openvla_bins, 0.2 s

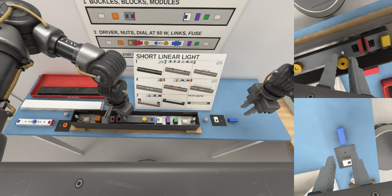R 442 52 574, 0 54 84, -2 84 -54, 27. L -111 79 595, 0 54 84, -84 -46 30, 20. Base. Head 0 57. Camera 1495, 0 -54 -84

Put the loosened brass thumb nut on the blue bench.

98 125 121 128 128 128 74 124 116 129 128 137 142 23 128 128 128 128 128
